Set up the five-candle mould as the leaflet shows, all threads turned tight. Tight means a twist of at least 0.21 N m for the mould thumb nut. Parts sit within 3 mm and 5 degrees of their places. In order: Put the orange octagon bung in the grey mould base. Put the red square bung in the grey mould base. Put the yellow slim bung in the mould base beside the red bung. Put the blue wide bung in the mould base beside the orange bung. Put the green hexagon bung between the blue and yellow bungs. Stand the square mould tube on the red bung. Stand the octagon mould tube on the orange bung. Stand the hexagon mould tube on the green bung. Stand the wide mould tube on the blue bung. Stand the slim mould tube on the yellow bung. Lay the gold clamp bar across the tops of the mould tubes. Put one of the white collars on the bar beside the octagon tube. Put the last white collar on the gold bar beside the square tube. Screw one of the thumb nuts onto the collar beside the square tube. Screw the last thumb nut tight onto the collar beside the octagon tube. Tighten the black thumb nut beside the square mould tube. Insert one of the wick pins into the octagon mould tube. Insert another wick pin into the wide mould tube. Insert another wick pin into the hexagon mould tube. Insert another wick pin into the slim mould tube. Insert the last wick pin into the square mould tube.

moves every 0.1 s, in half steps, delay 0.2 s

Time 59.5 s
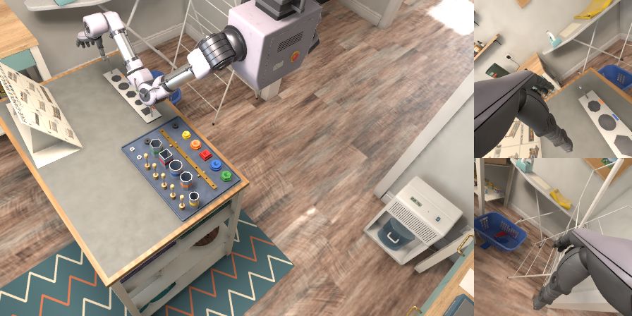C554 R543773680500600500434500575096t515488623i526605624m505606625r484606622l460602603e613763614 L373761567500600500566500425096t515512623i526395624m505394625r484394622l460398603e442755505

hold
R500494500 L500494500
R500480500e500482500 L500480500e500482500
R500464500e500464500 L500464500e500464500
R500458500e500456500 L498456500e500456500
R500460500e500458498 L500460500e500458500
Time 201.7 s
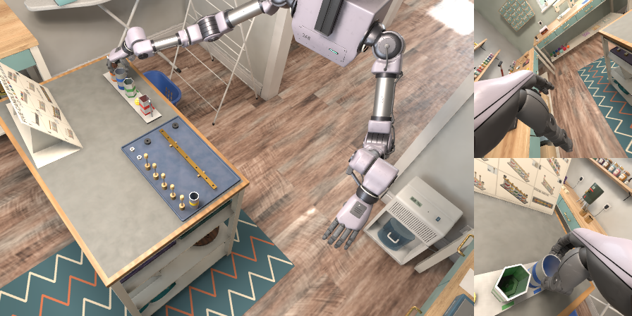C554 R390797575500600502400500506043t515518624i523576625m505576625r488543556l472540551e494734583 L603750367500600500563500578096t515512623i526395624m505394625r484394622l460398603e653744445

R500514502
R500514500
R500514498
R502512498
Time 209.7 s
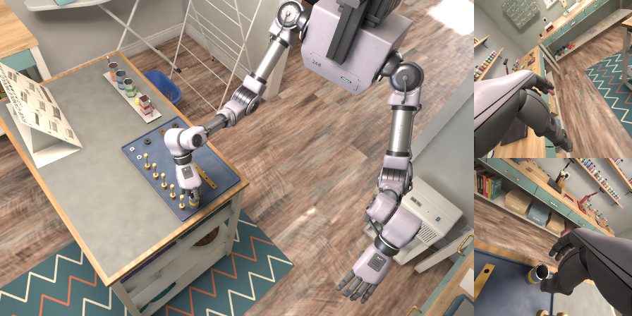C554 R487792417500600499544500410048t515516624i523579625m505579625r489540566l473538560e532746492 L608750329500600500563500578096t515512623i526395624m505394625r484394622l460398603e658744407

hold
R500500500
hold
hold
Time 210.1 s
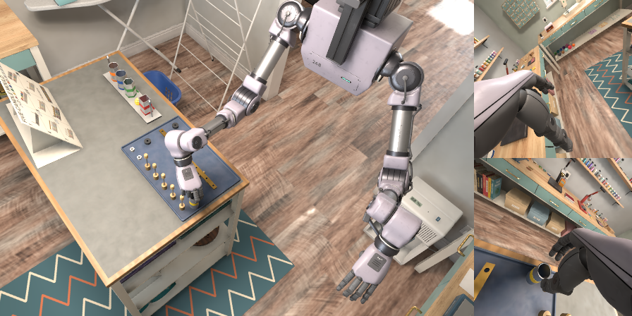C554 R488794417499600499544500410048t515516624i523579625m505579625r489540566l473538560e533747492 L608750329500600500563500578096t515512623i526395624m505394625r484394622l460398603e658744407

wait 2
R500520500
R500538498502500498500
R500542500
R498532500
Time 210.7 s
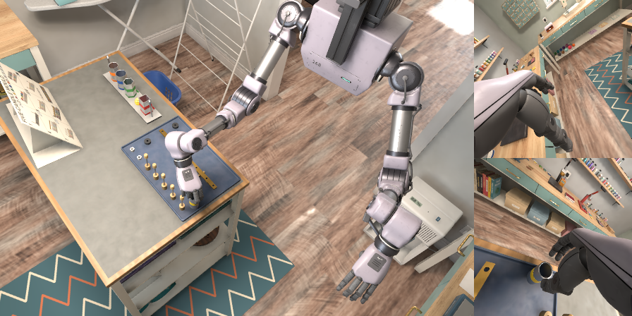C554 R488799417500600500544500410048t515516624i523579625m505579625r489540566l473538560e532746492 L608750329500600500563500578096t515512623i526395624m505394625r484394622l460398603e658744407

R500520500
hold
hold
R500500500t500502500i500498500m500498500
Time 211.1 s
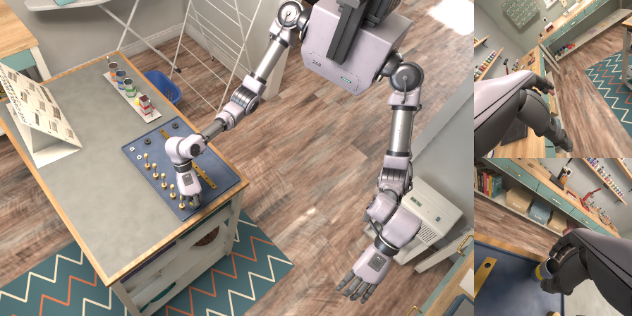C554 R488803417500600500544500410048t515516624i523579625m505579625r489540566l473538560e532746491 L608750329500600500563500578096t515512623i526395624m505394625r484394622l460398603e658744407

Rt500505500i500495500m500495500
Ri500495500m500495500
Rt500505500i499495500m500495500
Rt500504500i499495500m500495500
Rt500504500i499495500m500495500
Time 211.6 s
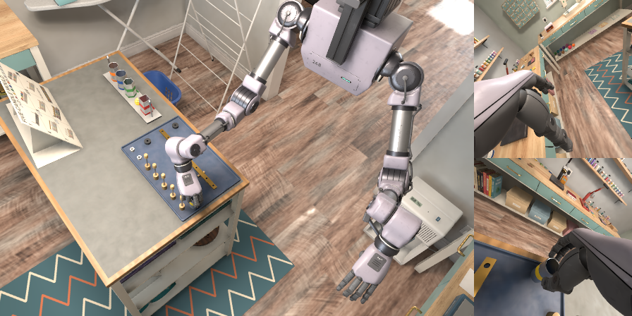C554 R488803417500600500544500410040t515519624i523575626m505575625r489540566l473538560e532746491 L608750329500600500563500578096t515512623i526395624m505394625r484394622l460398603e658744407

Rt500504500i499494500m500495500
Rt501500500i500499500m500498500
Rt501515496i499493498m500494498r500500498l500500499
Rt503531489i499485495m500487494r500500497l500500497
